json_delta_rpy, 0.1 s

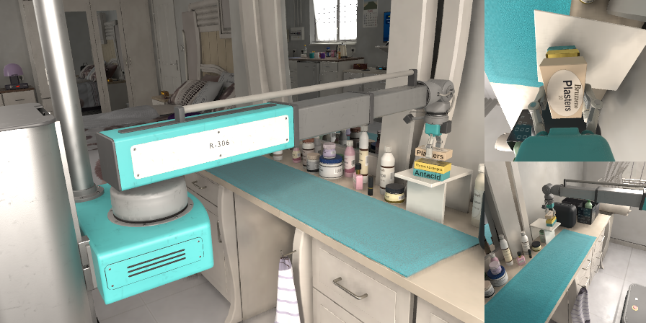R 984 65 228, 0 1 -100, 98 19 0, 49. Camera -170 -754 625, 47 83 -29, 86 -51 -6

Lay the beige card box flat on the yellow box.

{"arm": {"position": {"x": 0.0, "y": 0.1, "z": -5.2}, "grip": 0.65}}
